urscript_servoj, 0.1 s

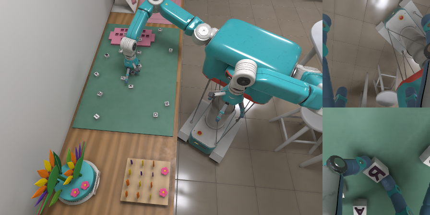R joints 72 110 -85 108 -76 69 -95, 350 -552 25, 1 1 -100, 27 -96 0, 23, tips 0 -18 123, 94 0 110, 0 18 123, -94 0 110. L joints 124 37 -78 83 -58 97 -16, 417 34 271, 0 0 -100, 0 -100 0, 126, tips 0 73 123, 73 0 123, 0 -73 123, -73 0 123. Torso joints 337. Base. Camera 929 49 983, -42 -28 -86, -58 82 2
servoj([1.2555, 1.9205, -1.4850, 1.8798, -1.3340, 1.1968, -1.6507]) # right
rq_move(209) # right
set_thumb([0.000, -0.018, 0.123]) # right
set_index([0.094, 0.000, 0.110]) # right
set_middle([0.000, 0.018, 0.123]) # right
set_ring([-0.094, 0.000, 0.110]) # right
servoj([2.1597, 0.6543, -1.3632, 1.4497, -1.0057, 1.6965, -0.2756]) # left
rq_move(0) # left
set_thumb([0.000, 0.073, 0.123]) # left
set_index([0.073, 0.000, 0.123]) # left
set_middle([0.000, -0.073, 0.123]) # left
set_ring([-0.073, 0.000, 0.123]) # left
set_torso([0.337])
set_base([0.000, 0.000, 0.0000])

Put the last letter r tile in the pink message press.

rq_move(239) # right
set_thumb([0.000, -0.016, 0.123]) # right
set_index([0.092, 0.000, 0.112]) # right
set_middle([0.000, 0.015, 0.122]) # right
set_ring([-0.092, 0.000, 0.112]) # right
set_base([0.000, 0.000, 0.0001])
